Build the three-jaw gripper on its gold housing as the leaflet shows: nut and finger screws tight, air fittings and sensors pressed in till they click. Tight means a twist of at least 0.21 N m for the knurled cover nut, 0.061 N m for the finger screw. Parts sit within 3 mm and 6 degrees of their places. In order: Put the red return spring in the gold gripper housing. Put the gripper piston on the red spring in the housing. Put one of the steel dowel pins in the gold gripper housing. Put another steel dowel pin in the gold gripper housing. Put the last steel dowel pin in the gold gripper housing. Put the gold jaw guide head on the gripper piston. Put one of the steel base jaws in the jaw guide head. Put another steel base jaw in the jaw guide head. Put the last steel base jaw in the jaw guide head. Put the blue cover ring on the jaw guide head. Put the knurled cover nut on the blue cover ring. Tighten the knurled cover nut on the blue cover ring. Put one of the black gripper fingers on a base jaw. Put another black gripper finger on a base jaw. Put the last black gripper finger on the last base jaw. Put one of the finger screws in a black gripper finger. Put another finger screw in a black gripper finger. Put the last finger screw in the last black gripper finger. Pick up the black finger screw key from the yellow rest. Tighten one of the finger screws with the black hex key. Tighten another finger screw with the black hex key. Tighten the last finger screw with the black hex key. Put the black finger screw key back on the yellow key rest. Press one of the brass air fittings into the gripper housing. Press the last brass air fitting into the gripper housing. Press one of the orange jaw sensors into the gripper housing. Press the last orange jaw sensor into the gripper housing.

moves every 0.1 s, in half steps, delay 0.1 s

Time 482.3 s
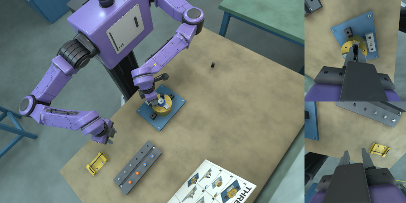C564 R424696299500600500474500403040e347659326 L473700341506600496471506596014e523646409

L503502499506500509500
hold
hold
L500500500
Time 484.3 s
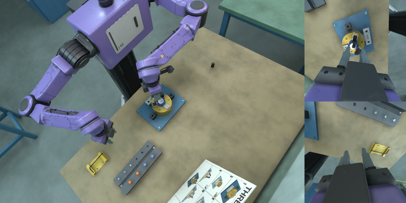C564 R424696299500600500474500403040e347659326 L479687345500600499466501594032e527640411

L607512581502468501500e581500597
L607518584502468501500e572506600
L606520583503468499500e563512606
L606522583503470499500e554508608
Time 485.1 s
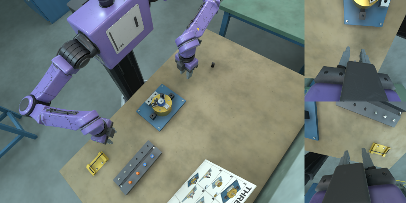C564 R424696299500600500474500403040e347659326 L516692373499600499433501575032e550641448

L606522583503468499500e510510609
L606520583503468499500e502510606
L606520583503468499500
L606522583501470498500
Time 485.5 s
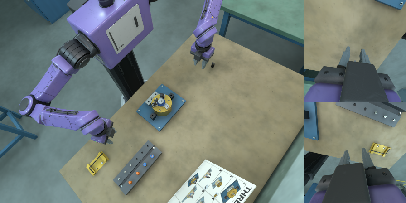C564 R424696299500600500474500403040e347659326 L537696390500600499419500558032e552644473

L602524578500470500500
L585542564500476500500
L560558546500482500500e488524543
L533562526501490498500e492526522
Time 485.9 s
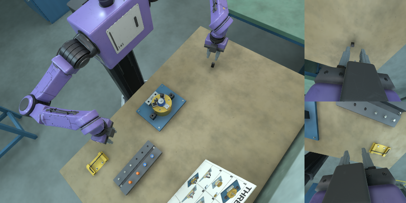C564 R424696299500600500474500403040e347659326 L552701401499600499411500546032e550644484

L514552512
L503530502
hold
hold
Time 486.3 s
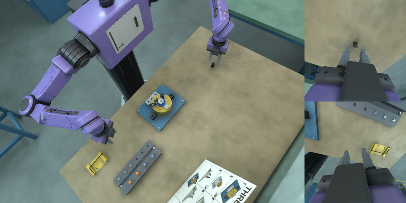C564 R424696299500600500474500403040e347659326 L555710403500600500410500543032e549647487

hold
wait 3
L498514499502502501500
L499528497502504501500
L499540497
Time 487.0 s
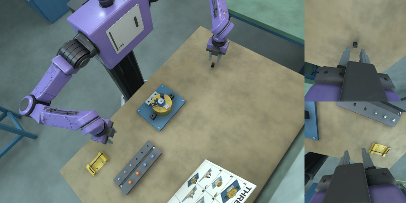C564 R424696299500600500474500403040e347659326 L555711403500600500410500543032e549648486

L500542500
L502538501
L499534502
L500522500
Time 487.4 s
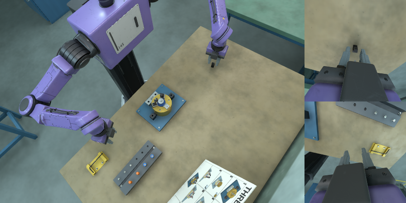C564 R424696299500600500474500403040e347659326 L555718403499600500410499544032e549650485

hold
hold
L500500500
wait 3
L500500500500500500475
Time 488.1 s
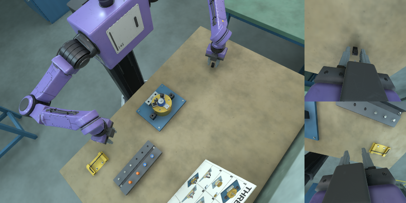C564 R424696299500600500474500403040e347659326 L555720403500600500410500544032e549651485

hold
hold
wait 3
L500492500
L498482499500502500500
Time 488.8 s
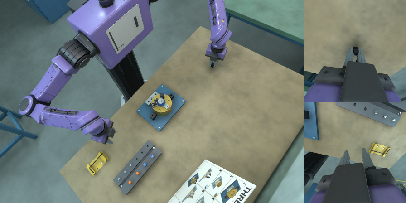C564 R424696299500600500474500403040e347659326 L555720403500600500410500544014e549651485

L490464490498508499500
L479450481497516498500e503490492
L460442460496532499500e507494473
L443444441494546498500e510498458
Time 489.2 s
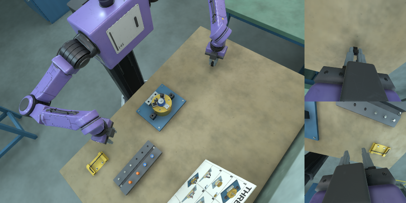C564 R424696299500600500474500403040e347659326 L553714400500600499413501550014e550649484

L426452424491560499500e511500442
L415462415489568498500e509506431
L410466411488572499500e506508421
L407468409489574502500e503506415
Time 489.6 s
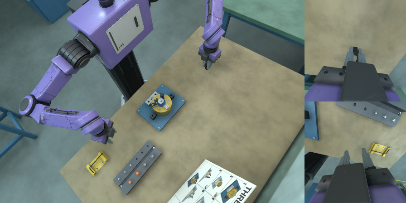C564 R424696299500600500474500403040e347659326 L539705387500600494438505578014e551649472

L407468409488574504500e499508414
L407468409487574505500e492512409
L406468411488572506500e486514408
L406468411488572506500e479512403
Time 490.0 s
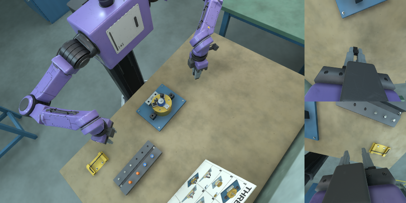C564 R424696299500600500474500403040e347659326 L525701373495599489473509596014e551650459

L405468412490574508500e471510397
L405468412492574509500e464508397
L407468414492574512500e455508396
L408470415492572512500e447508400
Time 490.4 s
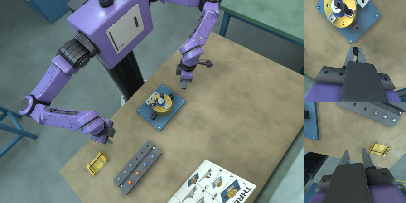C564 R424696299500600500474500403040e347659326 L508695357485598488518514597014e546652441

L415484422493566510500e441510406
L425500433494558508500e439516419
L444522451495542507500
L464536468497528505500
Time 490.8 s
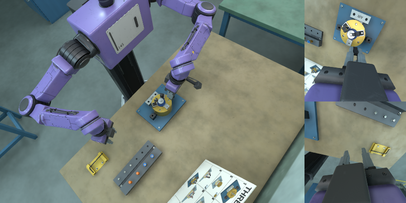C564 R424696299500600500474500403040e347659326 L492692343475597494555520581014e536654423

L484538484498514503500
L496530495
L501516498
hold
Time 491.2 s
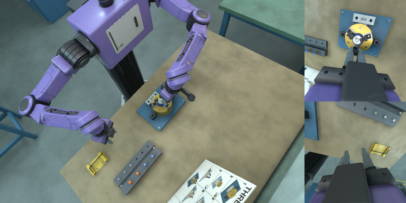C564 R424696299500600500474500403040e347659326 L488698338472596496565522573014e531658419

L500502500
hold
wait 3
L502502501
L502504501
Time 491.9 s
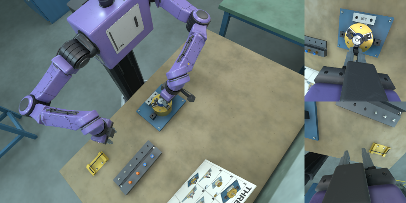C564 R424696299500600500474500403040e347659326 L488698338472596496565522573014e531658419

L502506501
L502506501
L502504501
L504502501
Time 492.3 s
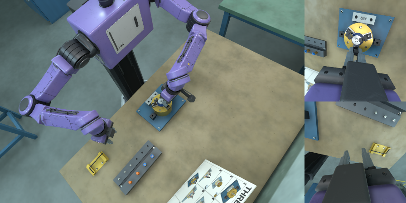C564 R424696299500600500474500403040e347659326 L488699338472596496565522573014e531658419

L504502501502500494500
L502502501503500485500
L498504499504500476500e488482482
L497504501503500471500
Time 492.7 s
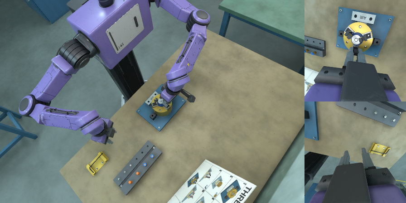C564 R424696299500600500474500403040e347659326 L488700338477597497566518573014e530656418

L497504501504500469500
L497504501503500471500
L497504501504500473500
L497504501
